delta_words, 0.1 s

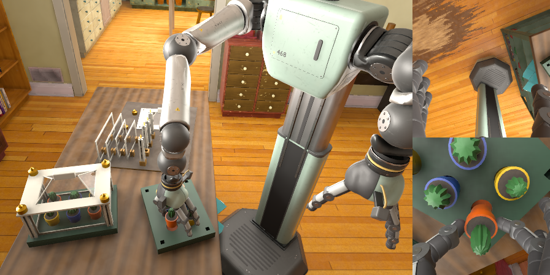R -58 765 574, -1 100 0, 88 1 -47, 36, tips 0 -28 145, 23 78 145, 0 25 146, -23 78 145. L 321 470 364, 1 100 0, -91 0 41, 126, tips 0 76 145, 23 -74 147, 0 -74 147, -23 -74 147. Base. Camera 847, 4 61 79, 100 -6 0

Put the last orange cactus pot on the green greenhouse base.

R right 1 down 5 near 1 tipaway 0 close 15t500509497i500500500m500485496r500501500 L right 0 B500500500
